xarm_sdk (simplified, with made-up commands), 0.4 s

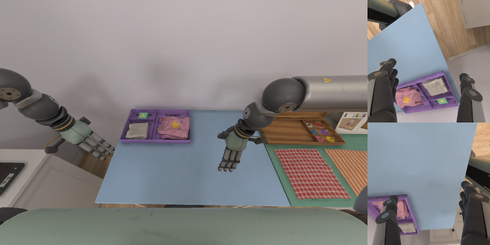R 358 -168 965, 0 17 -98, -100 2 0, 126, tips 0 -76 145, 23 74 147, 0 74 147, -23 74 147. L 379 375 976, 0 -14 -99, 52 85 -12, 126, tips 0 76 145, 23 -74 147, 0 -74 147, -23 -74 147. Base. Head 0 52. Camera 129 1 1451, 62 0 -79, 0 -100 0
right.set_servo_cartesian([358.2, -167.6, 964.5, 179.8, 10.1, -91.4])
right.set_gripper_position(850)
right.move_thumb(0.0, -75.9, 145.2)
right.move_index(23.0, 74.0, 146.9)
right.move_middle(0.0, 74.2, 146.7)
right.move_ring(-23.0, 73.9, 146.5)
left.set_servo_cartesian([379.3, 375.4, 975.6, -173.2, 4.0, 149.2])
left.set_gripper_position(850)
left.move_thumb(0.0, 75.9, 145.0)
left.move_index(23.0, -74.2, 146.6)
left.move_middle(0.0, -73.7, 146.6)
left.move_ring(-23.0, -73.6, 147.0)
base.move(0.0, 0.0, 0.0)
head.move(-0.1, 51.6)

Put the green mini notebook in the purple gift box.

finish()
